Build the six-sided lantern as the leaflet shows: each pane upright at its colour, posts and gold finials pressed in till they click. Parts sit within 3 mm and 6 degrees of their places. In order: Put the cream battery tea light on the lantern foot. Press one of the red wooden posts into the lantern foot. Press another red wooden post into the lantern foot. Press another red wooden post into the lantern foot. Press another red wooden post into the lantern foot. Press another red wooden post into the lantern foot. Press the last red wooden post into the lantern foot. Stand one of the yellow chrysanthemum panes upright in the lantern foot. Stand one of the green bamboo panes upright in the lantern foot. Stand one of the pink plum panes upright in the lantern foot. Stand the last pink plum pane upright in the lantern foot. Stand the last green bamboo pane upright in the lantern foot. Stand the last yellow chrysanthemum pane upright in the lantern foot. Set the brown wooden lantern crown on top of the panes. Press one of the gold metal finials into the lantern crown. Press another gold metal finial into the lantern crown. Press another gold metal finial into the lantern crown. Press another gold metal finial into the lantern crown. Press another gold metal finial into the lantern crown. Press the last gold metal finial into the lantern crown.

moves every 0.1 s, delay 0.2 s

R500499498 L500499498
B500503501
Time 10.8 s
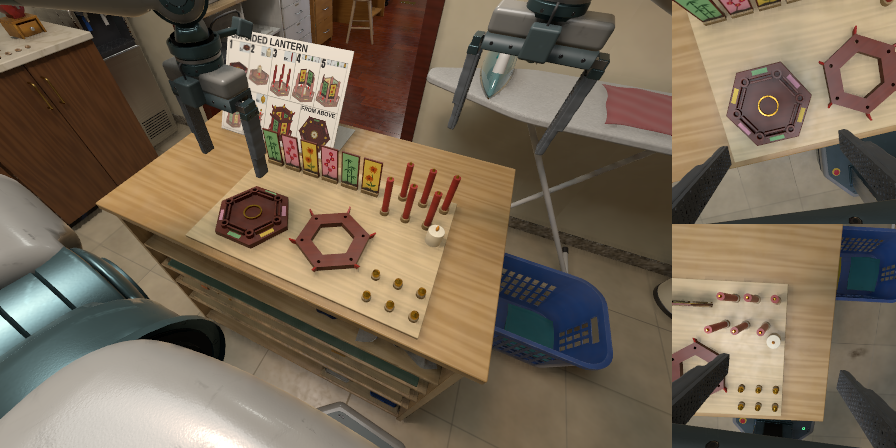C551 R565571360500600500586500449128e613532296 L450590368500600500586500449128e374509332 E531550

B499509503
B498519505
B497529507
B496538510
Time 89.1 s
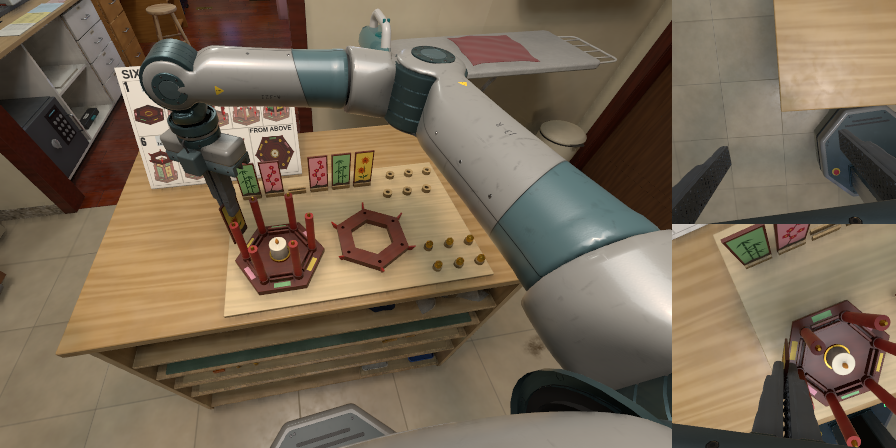C551 R447611355500600500594500465003e531551359 L371589294500600500597500525128e343509215 E486550

hold
R512500496
R522501493
R525503492500499501500
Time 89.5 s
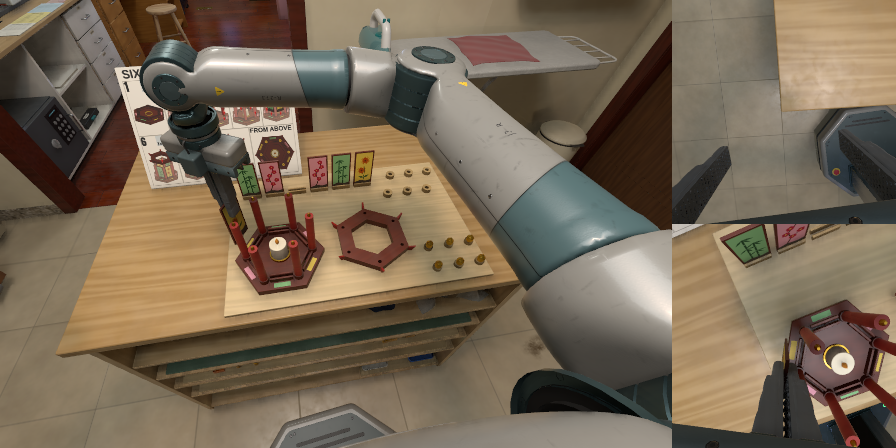C551 R448611354500600500594500465003e532551359 L371589294500600500597500525128e343509215 E486550

R519504493
R510506496498499500500
R504507498498500500500
R502506500
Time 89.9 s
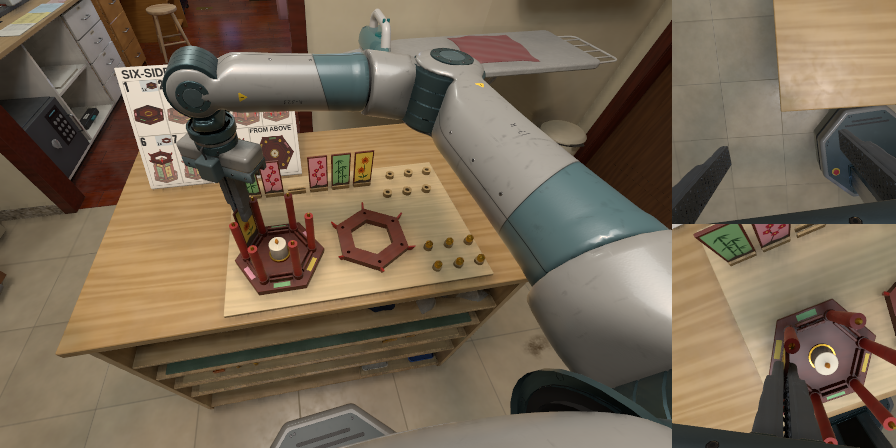C551 R454613352499600500594501466003e539552360 L371589294500600500597500525128e343509215 E486550

R502503500500500500500
R502500501502500500500
R502499500503500499500
R501500499
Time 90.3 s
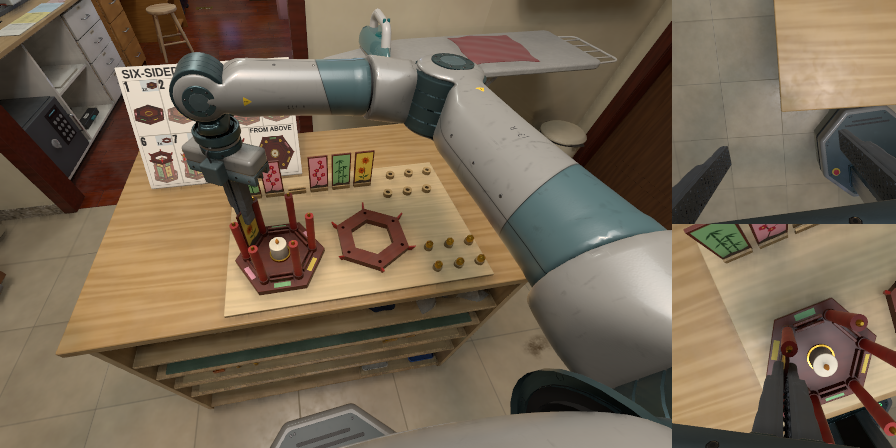C551 R454615353500600499594500466003e539553360 L371589294500600500597500525128e343509215 E486550

R501502499
R501505499500500500500
R501508499
R501506499
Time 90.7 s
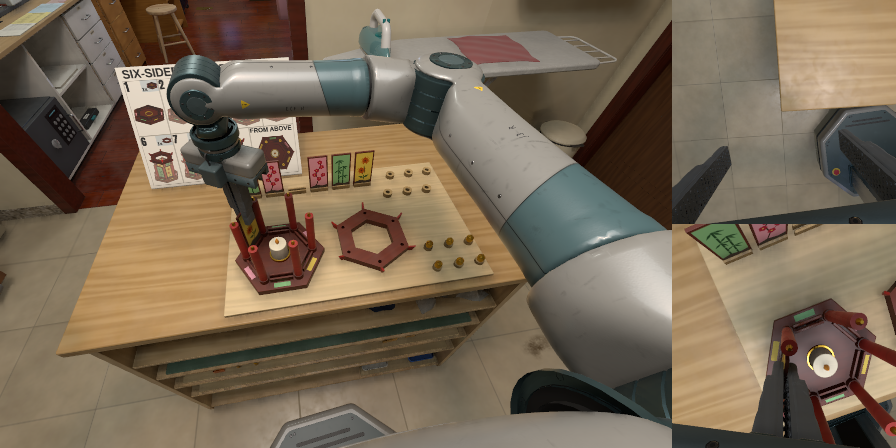C551 R454615353501600501594500466003e539553360 L371589294500600500597500525128e343509215 E486550

hold
hold
R501499499500500500515
R501500499500500500506
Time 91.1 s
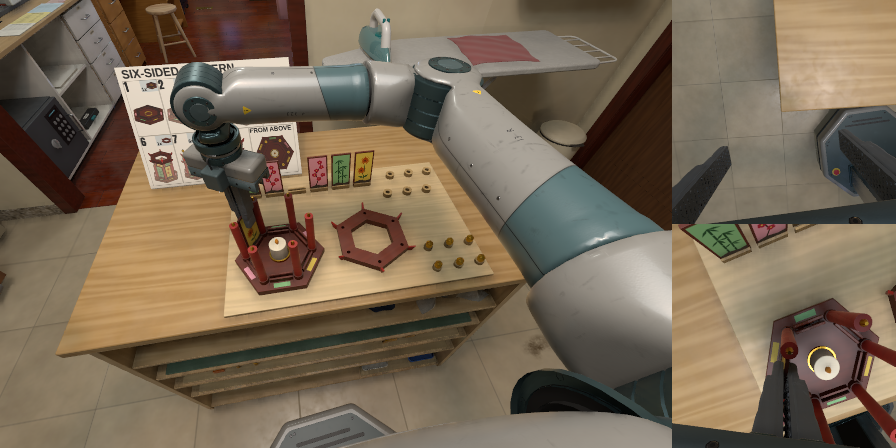C551 R454617352500600500594500466003e539555360 L371589294500600500597500525128e343509215 E486550

R501499499
R501498499
R501495499
R501490499
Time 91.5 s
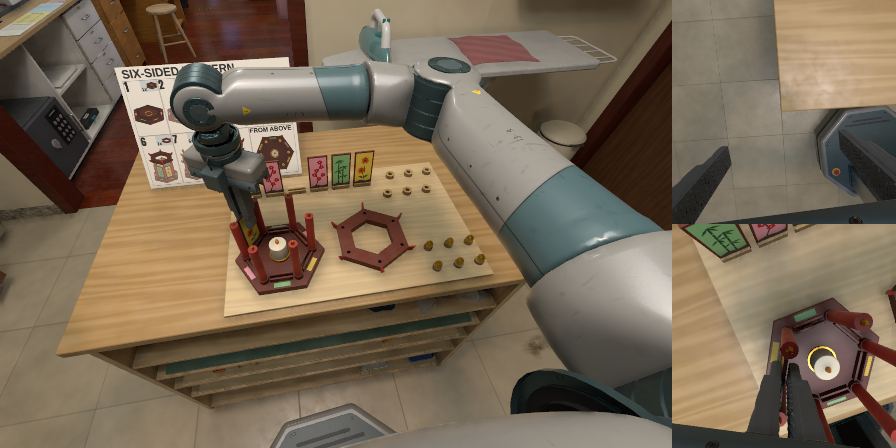C551 R454617352500600500594500466008e539555360 L371589294500600500597500525128e343509215 E486550

R501484499500500501512
R501475499
R501467500500501500500
R500465506500507500500
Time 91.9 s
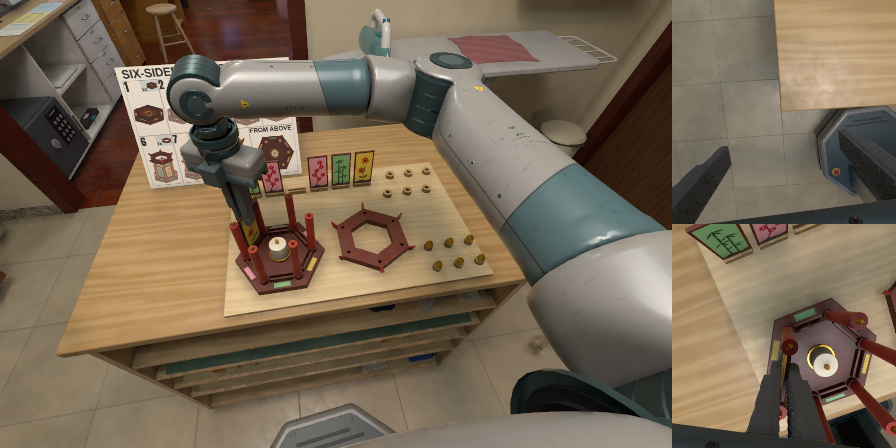C551 R454613352500600500594500466008e539552360 L371589294500600500597500525128e343509215 E486550

R498468512500515500516
R496477521500520500500
R495485529500522500500
R494492533500523500500
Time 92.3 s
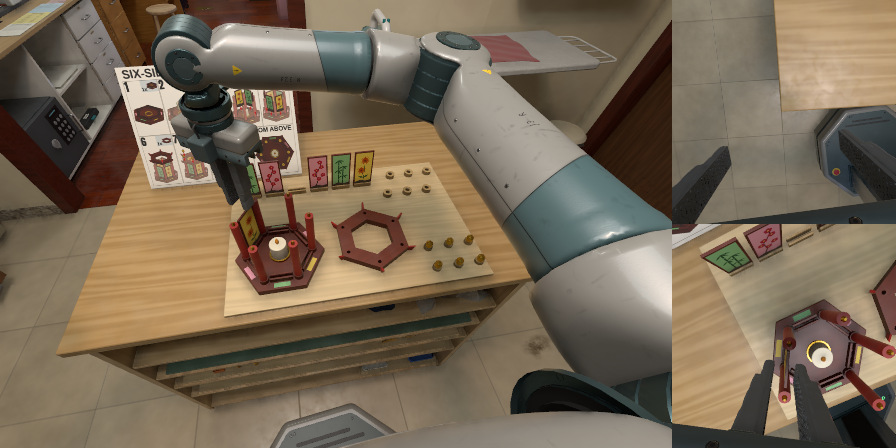C551 R453603355500600500590500457024e538547360 L371589294500600500597500525128e343509215 E486550

R493497535500523500500
R492500535500523500500
R492502535501523501500
R493504534501523501500
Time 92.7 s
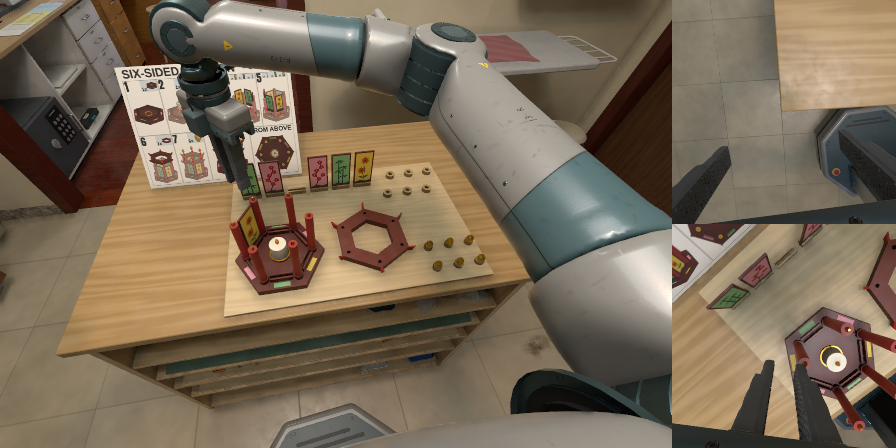C551 R450601368501600499573499432024e534544359 L371589294500600500597500525128e343509215 E486550

R493505534501523501500
R493507534501523500500
R493508534501523500500
R493509533501522500500
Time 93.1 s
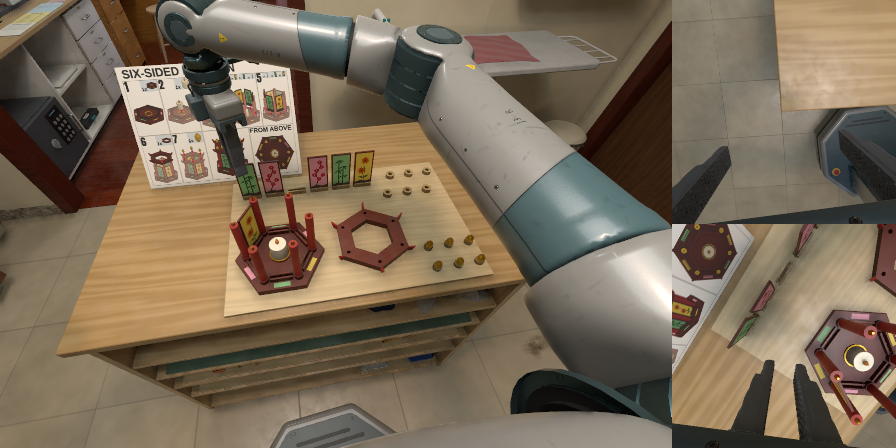C551 R448602378500600499555499416024e531544358 L371589294500600500597500525128e343509215 E486550

R494511532501522500500
R495513528501521501500
R496514523501518501500
R498510514501512501500
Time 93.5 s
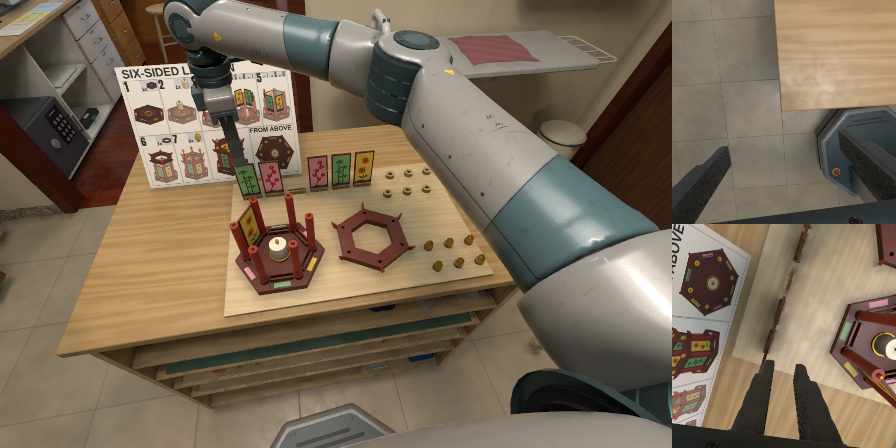C551 R445606391500600499528499404024e523546356 L371589294500600500597500525128e343509215 E486550

R500505507501506500500
hold
hold
hold
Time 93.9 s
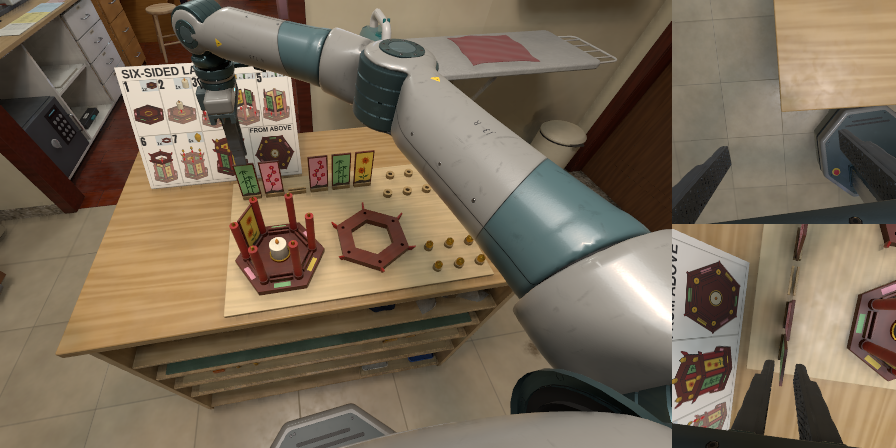C551 R444609395500600500517500401024e520547355 L371589294500600500597500525128e343509215 E486550

R500512499
R500525499
R500534499
R501531499
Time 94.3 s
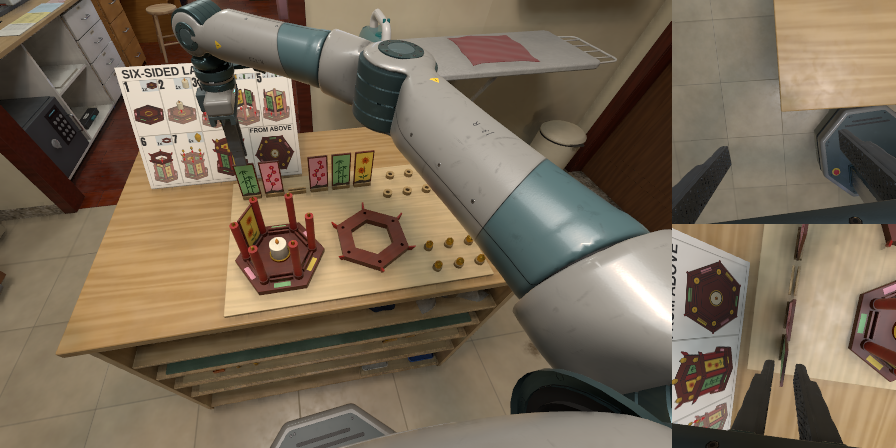C551 R444611395500600500517500402024e520548355 L371589294500600500597500525128e343509215 E486550

R501520499
hold
hold
R501499499500500500476
